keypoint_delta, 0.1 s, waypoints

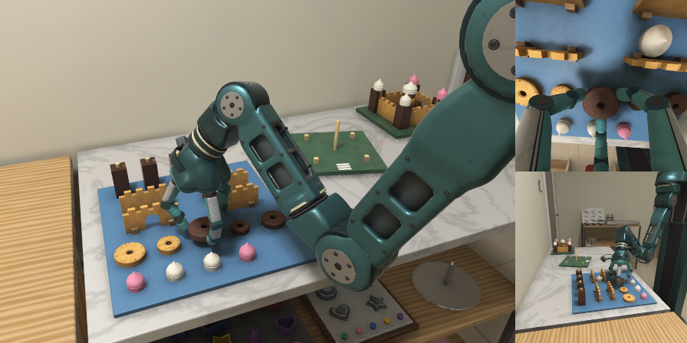R -94 473 595, -1 100 0, 100 1 -6, 52, tips 0 -35 152, 30 17 152, -29 17 152. Base. Camera 514, 0 52 85, 100 0 0

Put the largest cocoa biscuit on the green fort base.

R508433535516501501487500501t500507498i489494497m510494497 B500500500
